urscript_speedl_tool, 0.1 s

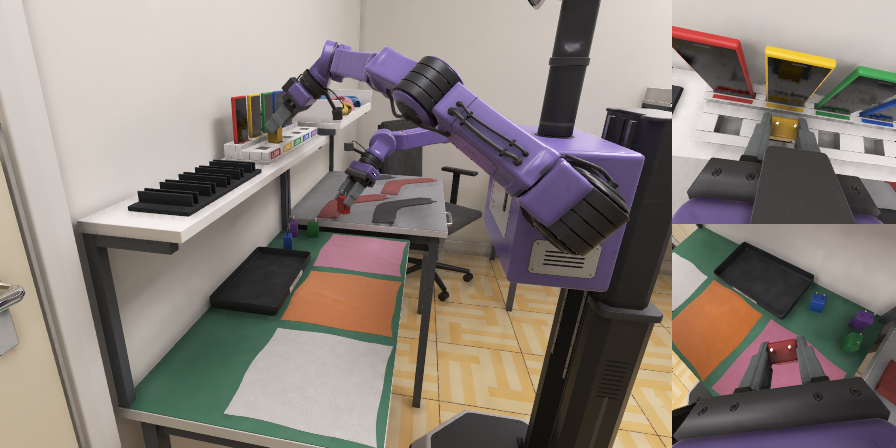R 31 367 1178, -55 75 -36, -55 0 83, 35. L -147 133 1029, -69 70 16, 22 0 98, 35. Base. Camera 1254, 1 35 94, 100 -2 0

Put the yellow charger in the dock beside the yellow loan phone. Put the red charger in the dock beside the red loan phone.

speedl(in_tool([0.000, 0.000, 0.000, 0.00, 0.00, 0.00]), a=5) # right
rq_move(255) # right
speedl(in_tool([-0.028, -0.001, 0.020, 0.00, 0.00, 0.00]), a=5) # left
rq_move(186) # left
set_base([0.000, 0.000, 0.00])
